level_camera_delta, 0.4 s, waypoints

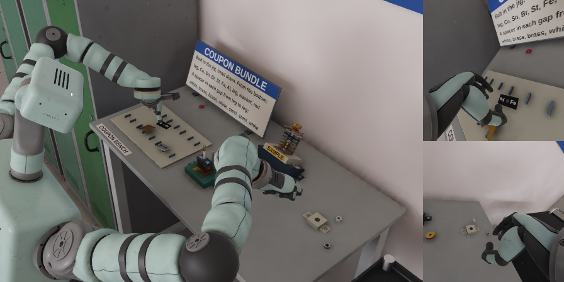R 159 781 807, 8 93 37, 98 0 -21, 11, tips 15 23 90, 14 56 91, 5 37 62. L -170 899 1296, 14 99 3, 21 0 -98, 20, tips 14 -17 90, 14 -62 92, 6 -36 62. Base. Camera 937, 0 61 79, 100 0 0

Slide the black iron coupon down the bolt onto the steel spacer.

R500500500500500500499t500500501i500500500m500500500 L501500506500548517500t500500500i500500500m500500500 B500500500
